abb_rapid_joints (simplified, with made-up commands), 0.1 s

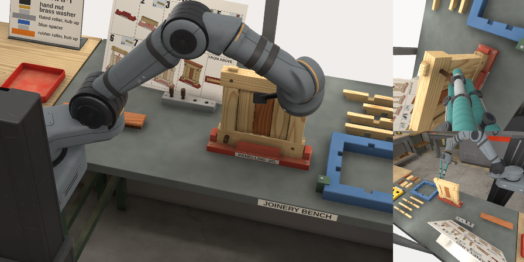R joints 58 30 36 81 25 83 -103, 366 -553 1030, 70 0 -71, -35 -87 -35, 16. Torso joints 728. Base. Camera -828 -593 1914, 74 18 -64, 26 -97 3
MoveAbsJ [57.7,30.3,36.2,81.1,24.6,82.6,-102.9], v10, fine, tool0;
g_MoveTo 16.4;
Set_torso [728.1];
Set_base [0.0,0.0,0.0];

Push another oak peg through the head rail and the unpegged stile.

MoveAbsJ [57.2,30.2,36.2,81.1,25.0,82.1,-102.3], v50, fine, tool0;
g_MoveTo 14.6;
Set_base [0.0,0.2,0.0];
